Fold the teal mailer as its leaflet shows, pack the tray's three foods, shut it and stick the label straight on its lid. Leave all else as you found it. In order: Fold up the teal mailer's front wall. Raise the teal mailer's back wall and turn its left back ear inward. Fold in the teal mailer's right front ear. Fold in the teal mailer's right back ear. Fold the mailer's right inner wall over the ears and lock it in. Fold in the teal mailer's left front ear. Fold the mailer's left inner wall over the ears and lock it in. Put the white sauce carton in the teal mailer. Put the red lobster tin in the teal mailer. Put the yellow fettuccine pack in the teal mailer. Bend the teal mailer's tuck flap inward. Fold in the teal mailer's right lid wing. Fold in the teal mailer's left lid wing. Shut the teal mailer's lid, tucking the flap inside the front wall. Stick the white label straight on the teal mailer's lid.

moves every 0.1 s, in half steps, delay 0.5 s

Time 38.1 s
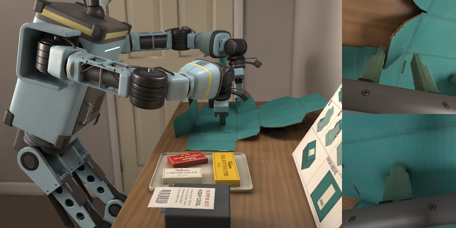C515 R539597564508590543484544411000e480545486 L562584600506598482481484403041e508524667

hold
L509504504500500500460
L513502511
L516502516
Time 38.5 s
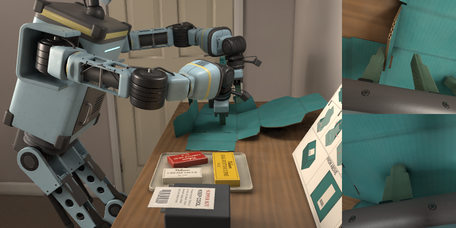C515 R539597564508590543484544412000e481545486 L560582592509600499482500402041e510519655

L515502514
L511504507
hold
hold
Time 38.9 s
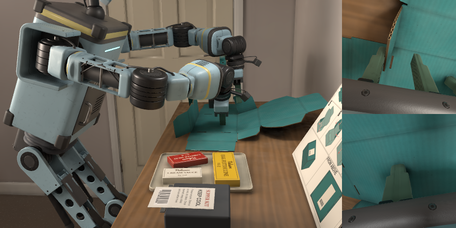C515 R539597564508590543484544411000e480545486 L560582593509600498482500402036e510519655

L492506507499498491500
L474508511498500480505
L460512511497500479500
L459520512498500480505e487488549
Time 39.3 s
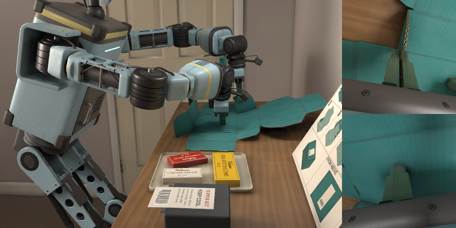C515 R539597564508590543484544411000e480545486 L561582595509600498482500402003e510520657

L462530510501500481500e488494539
L465536511498500480500
L469544511498500480500
L475548510499500482500
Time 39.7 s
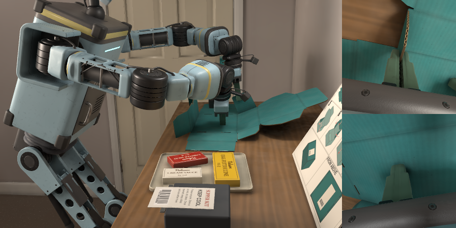C515 R539597564508590543484544412000e480545486 L559582596517598496482499402003e509519663

L482550506500500488500
L491548505501500495500
L498546504503500498500
L502544503504500502500
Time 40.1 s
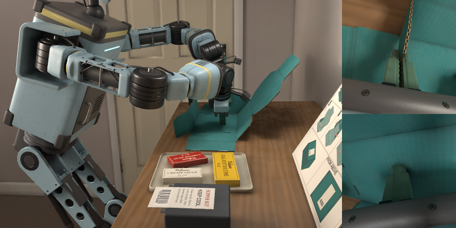C515 R539597564508590543484544412000e480545486 L550585597534594492482499402003e506518672

L506538503505500509500e505508488
L508530502505500513500e505500485
hold
L508530502
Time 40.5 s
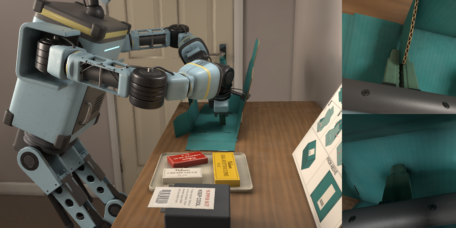C515 R539597564508590543484544411000e480545486 L546592598545589490482499402003e505522676

hold
hold
R494506485 L508530502502500503490
R482470469
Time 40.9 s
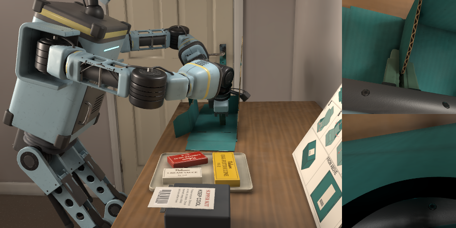C515 R539597564509590543484544411000e480545486 L545595598543590491482499402003e506523675

R458448455496500500500
R443434457495500496500
R427448454494500497500
R423454455496500498500
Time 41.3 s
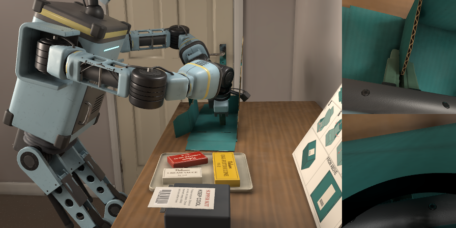C515 R539597564509590543484544411000e480545486 L545595598541591491482499402003e506522674

R419456452496500498500
R418458455495500499500
R414470464495500499500
R415486477497500499500
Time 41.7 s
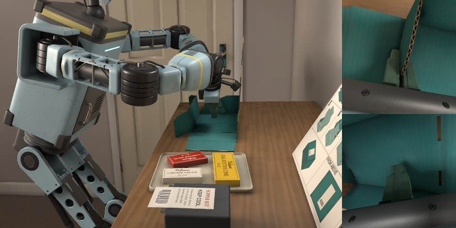C515 R529586555510591540485541410000e476540476 L545595598541591491481499402003e506522675

R425516490
R443548501e473514481
R468572500
R493576488499500498500
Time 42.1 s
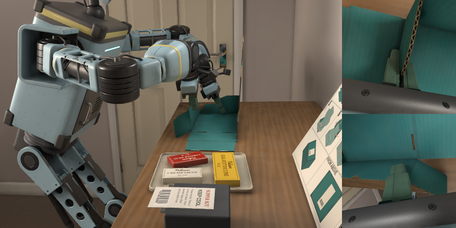C515 R511576546513592537485538409000e465535462 L545595598541591491481499402003e506522675

R513558471501498490500
R530532460503498482500
R546512455503500482500
R558500460503500485500
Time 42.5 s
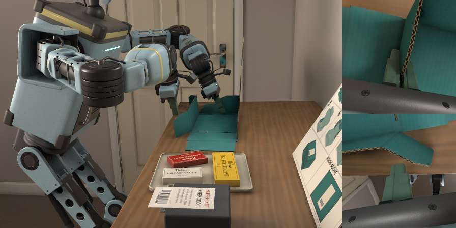C515 R496581544513592536486538408000e456535454 L545595598541591491481499402003e506522675

R568494474
R572494493501500502500
R570494513501500509500
R562496531501500513500e562496540
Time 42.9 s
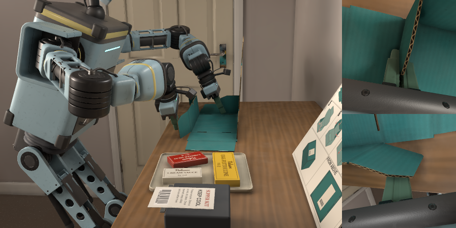C515 R499591538522590537490540409000e449540451 L545595598541591491481499402003e506522675

R550498547504500519500e567496549
R539500559504500523500
R519502565502500527500
R502502568498502529500
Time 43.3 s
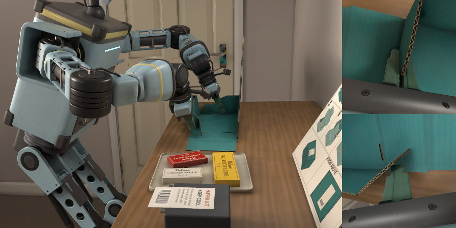C515 R512590534524589539491542409000e450540451 L545595598541591491482499402003e506522675

R484506567494500529500
R472508560492500526500
R479508535496500516500
hold
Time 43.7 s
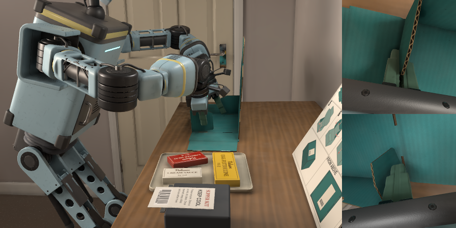C515 R521589544511591540485542410000e464540461 L545595598541591491482499402003e506522674

R502504499
hold
R503496501
R508460498
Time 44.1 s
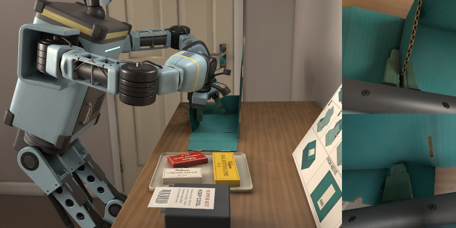C515 R517590558493593536478534408000e475540474 L545595598541591491482499402003e506522674

R513424495
R519420477504500495500
R522442457507502492500
R527474431511506487500
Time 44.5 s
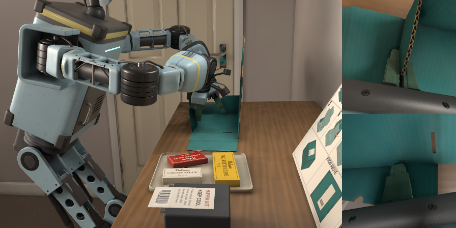C515 R516590558492593536477534409000e475540475 L545595598541591491482499402003e506522674

R531496413515508482500e439504431
R532508400518508480500
R532510400517508478500
R534514404517508478500
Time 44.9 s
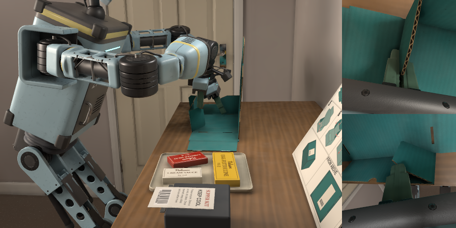C515 R519575555494592538478536409000e476534474 L545595598541591491482499402003e506522674

R540518410518508480500
R552530422520506484500
R562542439523504487500
R572548461524502489500
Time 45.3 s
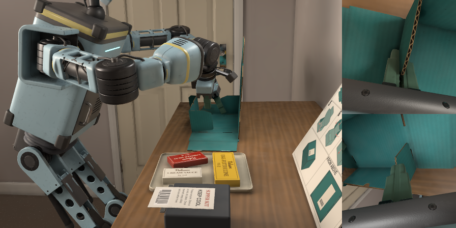C515 R525574536509587548479549415000e464535460 L545595598541591491482499402003e506522675

R576546479520500491500
R570538506511500496500
R556526530
R537514548
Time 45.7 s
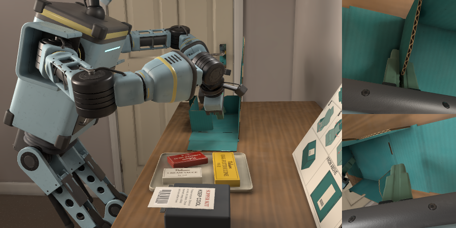C515 R534578518523577560483564425000e452540452 L545595598541591491482499402003e506523675

R515508549497500499500e518496515
R490504538491500496500
R471502526483500491500
R462504522475500489500
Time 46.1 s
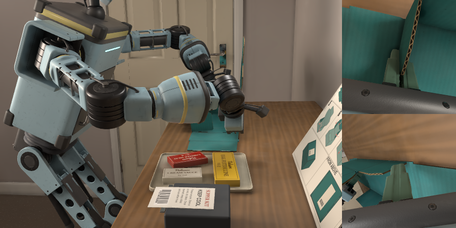C515 R548587515527567569486573434000e457548458 L545595598541591491482499402003e506522675

R461504525468500489500
R463506528464500491500
R469504530464500491500
R474500536466500494500
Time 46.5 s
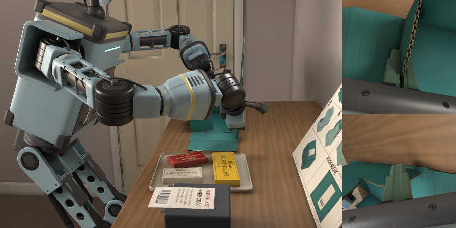C515 R549588523529570565487570430000e461548462 L545595598541591491482499402003e506522674

R480500546468500497500
R491500556476500498500
R501502562483500498500
R517504562490500499500
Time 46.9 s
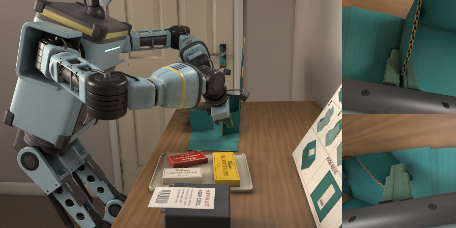C515 R540588529536581547493553415000e458543457 L545595598541591491482499402003e506522674

R532504560495500496500
R548504551498500492500
R554504538497498488500
R538502522499498491500
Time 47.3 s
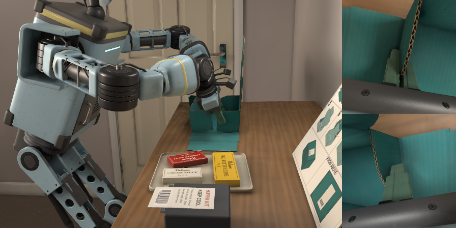C515 R536587539539587530494535406000e464539462 L545595598541591491482499402003e506522674

hold
R506502499
R505504497
R504496500
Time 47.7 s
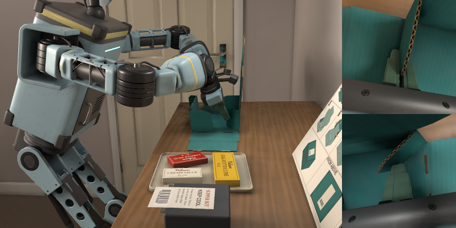C515 R543588551543587526496531405000e473540472 L545595598541591491482499402003e506522674

R499460498e501472495
R493424495
R484422480501500506500
R473444458505500516500
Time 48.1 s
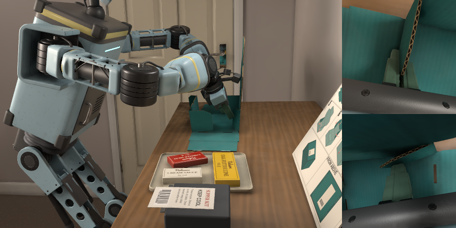C515 R546588552545585526497531405000e475540475 L545595598541591491482499402003e506522674

R465468432507500524500
R458484416508500530500
R456492408510498533500
R459496406509498532500
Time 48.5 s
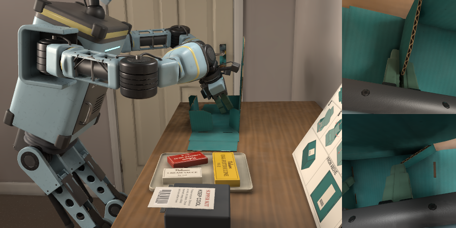C515 R544576552545585527497531405000e475535474 L545595598541591491482499402003e506522674

R468504405510498525500
R477512405511498515500
R488522403512500505500
R497530403512500497500 L504530502500500504500
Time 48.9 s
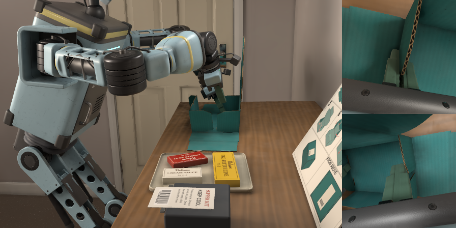C515 R535569536529591531491535407000e469531465 L545595598541591491482499402003e506522674

R503536406511498496500 L504530502488500507500
R504542415511498496500e456512477 L504530502475500510500
R503558433508500498500e469516486 L504530502479500508500
R502572452503500498500e480520493
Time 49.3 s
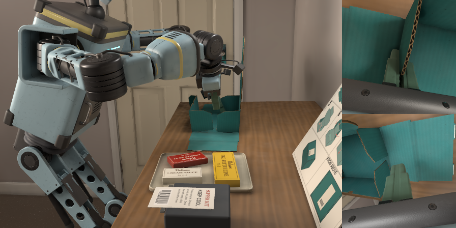C515 R529570516515591539487541409000e457531455 L545595598541591491482499402003e506522674

R504576479 L503530501
R507574505
R511556531
R511538540
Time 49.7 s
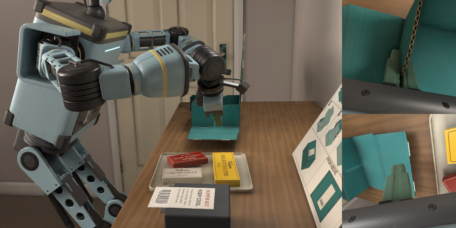C515 R528578496518587547489549413000e446535448 L546595598539590481482488402003e504524679

R509520527
R506508510
hold
hold
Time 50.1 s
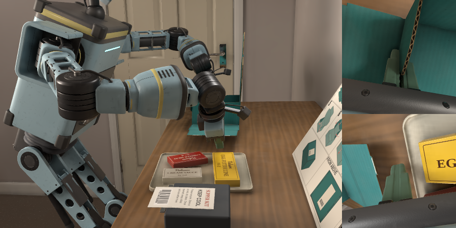C515 R528593494518586548490550414000e443540448 L546595598539590480482487403003e504524680

hold
hold
R506504499
hold
R506504499
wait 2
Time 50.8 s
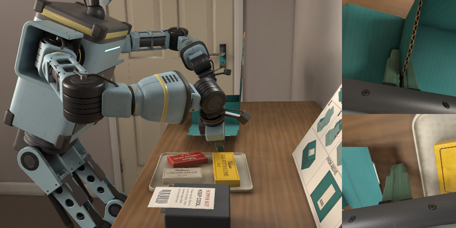C515 R529597498519586547490550414000e446542449 L546595598539590480482487403003e504524680

R507500519
R508494537
R508486546502500499500
R510476545504500495500 L503530501502500503500
R512468544506498494500 L503530501514500501500
